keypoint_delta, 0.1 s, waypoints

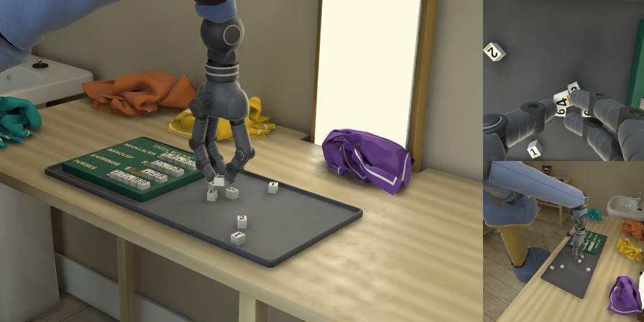R -24 561 1410, 2 100 0, -75 1 66, 11, tips 0 -19 176, 15 17 179, -15 12 177. Base. Camera 629, 1 36 93, 100 -2 0

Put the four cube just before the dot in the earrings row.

R423500543500500518494499485t500502499i500497499m500500500 B500500500
